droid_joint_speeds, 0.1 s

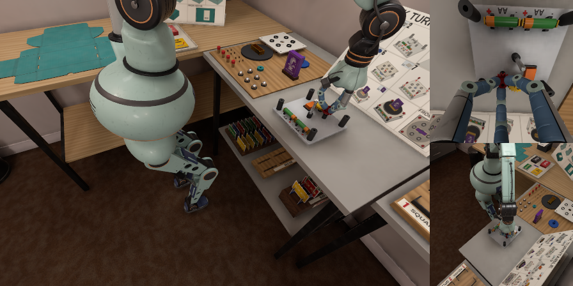R joints 39 38 95 9 40 -107, 397 -344 861, 1 -1 -100, 48 88 0, 10, tips 0 -11 146, 13 7 146, -12 6 146. Torso joints 263. Base. Camera -155 -623 1278, 30 57 -77, 89 -45 2

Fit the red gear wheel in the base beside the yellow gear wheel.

[0.00, 0.05, 0.01, 0.01, -0.06, -0.01, 1.00, 0.000, 0.000, 0.000, 0.000, 0.000, 0.000, 0.000, 0.000, 0.000, 0.000, 0.000, 0.000, 0.00]
